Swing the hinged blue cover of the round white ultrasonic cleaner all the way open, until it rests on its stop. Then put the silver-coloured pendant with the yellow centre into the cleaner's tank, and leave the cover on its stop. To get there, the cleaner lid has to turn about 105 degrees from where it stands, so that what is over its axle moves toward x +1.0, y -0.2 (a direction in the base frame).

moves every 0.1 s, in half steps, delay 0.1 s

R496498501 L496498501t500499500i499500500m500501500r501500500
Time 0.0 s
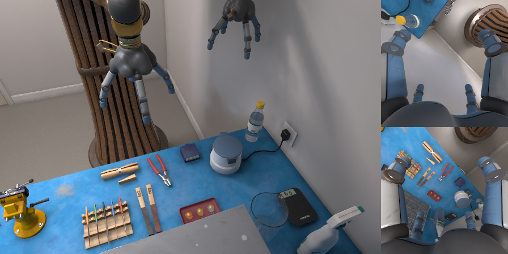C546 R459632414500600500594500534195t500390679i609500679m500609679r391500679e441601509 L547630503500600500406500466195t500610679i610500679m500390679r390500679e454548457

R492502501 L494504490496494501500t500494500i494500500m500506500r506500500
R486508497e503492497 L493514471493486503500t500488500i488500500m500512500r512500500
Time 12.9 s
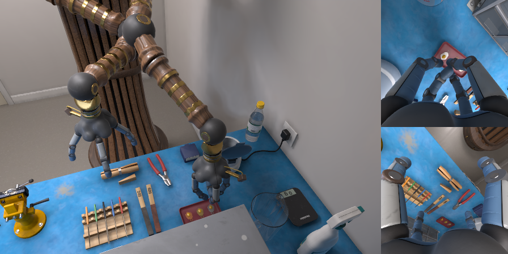C546 R424685401500600500594500534195t500390679i609500679m500609679r391500679e440623504 L522713370504598479520479404000t500520679i517500679m500515651r483500679e458601460

L500542494m500502498e548540513
L500534494497502499500e546534512
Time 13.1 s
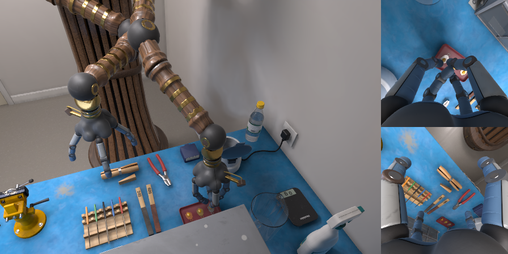C546 R424685401500600500594500534195t500390679i609500679m500609679r391500679e440623504 L522718369504598479519479404000t500521679i517500679m500516651r483500679e462605461

L499524496e539532512
L497518499e539526512
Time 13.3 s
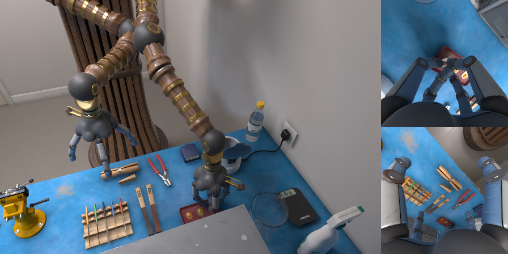C546 R424685401500600500594500534195t500390679i609500679m500609679r391500679e440623504 L522722368504598478518478404000t500521679i517500679m500516651r483500679e465607462

L497512499e537524511
L498508501e530522510
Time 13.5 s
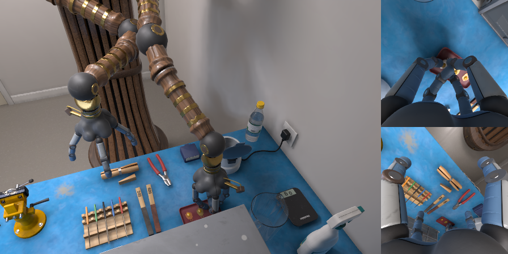C546 R424685401500600500594500534195t500390679i609500679m500609679r391500679e440623504 L522723367504597478518478404000t500521679i517500678m500516651r483500678e467608462

L496506501i501500501
Li502500502r498500502
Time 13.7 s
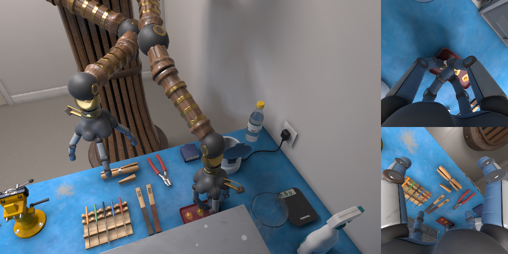C546 R424685401500600500594500534195t500390679i609500679m500609679r391500679e440623504 L522723367504597478518477404000t500521679i516500678m500516650r484500678e468609462

Li504500503r497501503
Li505500504
L498506505i507500504r495502503
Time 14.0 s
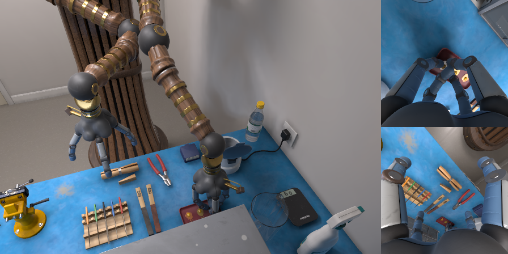C546 R424685401500600500594500534195t500390679i609500679m500609679r391500679e440623504 L522723367504597478518477404000t500521679i516500679m500516650r485500678e468609462

Li487500493r513501493
hold
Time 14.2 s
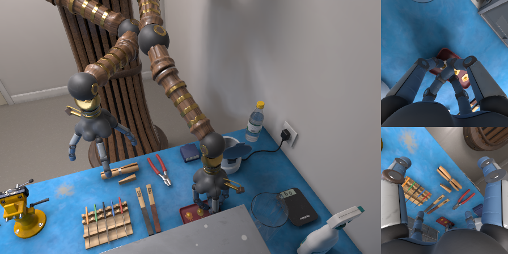C546 R424685401500600500594500534195t500390679i609500679m500609679r391500679e440623504 L522723367504597478518477404000t500521679i515500679m500516650r485500678e468609462

Lr512500493
Li489500494
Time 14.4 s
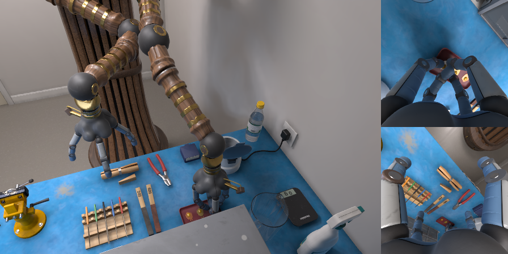C546 R424685401500600500594500534195t500390679i609500679m500609679r391500679e440623504 L522723367504597478518477404000t500521679i515500678m500516650r485501678e468609462

hold
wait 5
L496498506r511499493
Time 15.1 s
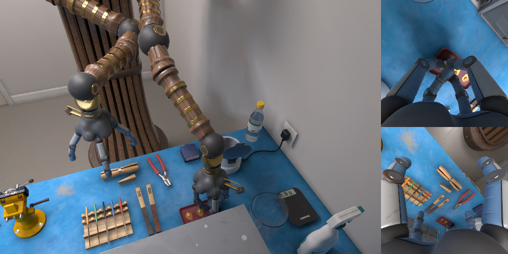C546 R424685401500600500594500534195t500390679i609500679m500609679r391500679e440623504 L522723367504597478518477404000t500521679i515500678m500516650r485501678e468609462

L495488509
L490476513
